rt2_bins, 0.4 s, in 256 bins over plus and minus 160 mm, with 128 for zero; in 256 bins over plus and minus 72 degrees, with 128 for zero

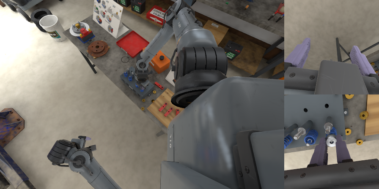R 201 -476 145, 1 0 -100, -77 64 0, 23. L 463 -8 302, 0 0 -100, 0 -100 0, 94. Base. Head -85 68. Camera 165 -57 1021, 3 -37 -93, -100 -9 0

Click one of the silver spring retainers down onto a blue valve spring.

0 128 128 112 128 128 128 255 128 128 128 128 128 128 0 128 128 128 128 128
